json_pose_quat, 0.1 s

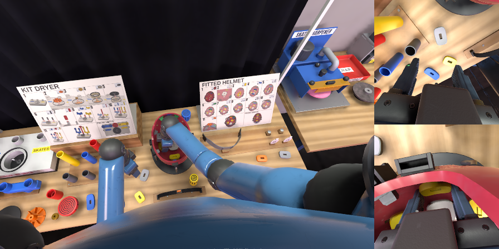R 478 58 66, 1 22 -97, 100 1 2, 53. L 338 198 183, 0 0 -100, -72 -70 0, 65. Base. Head -8 61. Camera 92 -12 964, 48 -7 -88, -14 -99 0
{"right": {"position": [0.478, 0.058, 0.066], "rotation": [0.074, -0.697, -0.708, -0.085], "gripper": 0.053}, "left": {"position": [0.338, 0.198, 0.183], "rotation": [0.000, -0.921, 0.391, 0.002], "gripper": 0.065}, "base": [0.000, 0.000, 0.000], "head": [-0.140, 1.068]}

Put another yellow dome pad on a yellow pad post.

{"right": {"position": [0.477, 0.055, 0.069], "rotation": [0.075, -0.697, -0.709, -0.083], "gripper": 0.043}, "left": {"position": [0.339, 0.200, 0.183], "rotation": [-0.001, -0.921, 0.391, 0.002]}, "base": [0.000, 0.001, 0.002], "head": [-0.139, 1.068]}
